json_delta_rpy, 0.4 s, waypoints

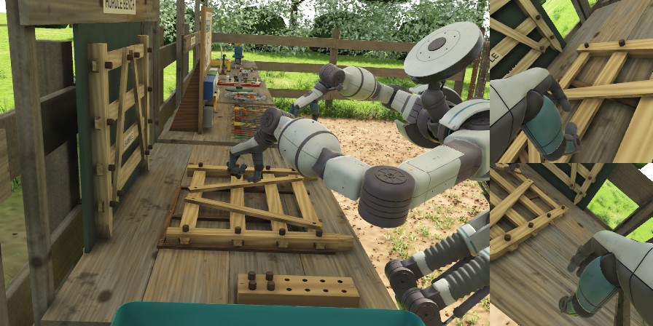R 528 -424 159, -1 0 -100, 98 17 -1, 52, tips 21 22 153, 30 94 155, 5 94 155. L 784 53 78, 3 -2 -100, -83 55 -4, 12, tips 24 -35 133, 26 -81 135, 9 -55 92. Base. Camera 834 1540 588, -3 -96 -29, -100 2 5

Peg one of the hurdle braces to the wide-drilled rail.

{"right": {"position": {"x": 0.1, "y": 0.0, "z": 0.2}, "rotation": {"roll": -0.1, "pitch": 0.0, "yaw": 0.0}, "grip": 0.43, "thumb": {"thumb_x": -0.1, "thumb_y": 0.1, "thumb_z": 0.0}, "index": {"index_x": 0.0, "index_y": 0.1, "index_z": 0.0}, "middle": {"middle_x": 0.0, "middle_y": -0.1, "middle_z": -0.1}}, "left": {"position": {"x": -13.0, "y": 153.9, "z": -0.9}, "rotation": {"roll": 0.1, "pitch": 0.3, "yaw": 0.0}, "thumb": {"thumb_x": 0.1, "thumb_y": 0.4, "thumb_z": -0.2}, "index": {"index_x": -0.1, "index_y": 0.4, "index_z": -0.1}, "middle": {"middle_x": 0.0, "middle_y": 0.0, "middle_z": -0.2}}}
